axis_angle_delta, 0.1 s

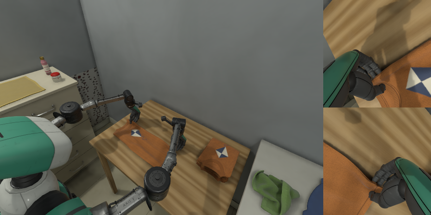R 677 -192 33, -49 1 -87, 87 0 -49, 21, tips 15 29 124, 21 64 125, 4 65 125, -13 64 122, -28 67 110. L 686 161 32, -49 -1 -87, -87 1 49, 21, tips 15 -28 125, 21 -64 125, 4 -64 126, -13 -65 122, -28 -67 109. Base. Camera 165 -473 812, 63 46 -63, 61 -79 3

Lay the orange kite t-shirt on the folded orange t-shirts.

right position: 0.1 0.0 0.3; rotation: 0.01 -1.00 0.01 4.7; gripper: 2.9; thumb: 0.0 -0.4 0.0; index: 0.0 0.4 0.0; middle: 0.0 0.4 0.0; ring: 0.0 0.5 0.0; little: 0.0 0.4 0.0
left position: 0.1 0.0 0.4; rotation: -0.05 -0.99 0.11 4.6; gripper: 2.8; thumb: 0.0 0.3 0.0; index: 0.0 -0.4 0.0; middle: 0.0 -0.4 0.0; ring: 0.0 -0.4 0.0; little: 0.0 -0.4 0.0
base: 0.0 0.0 0.0
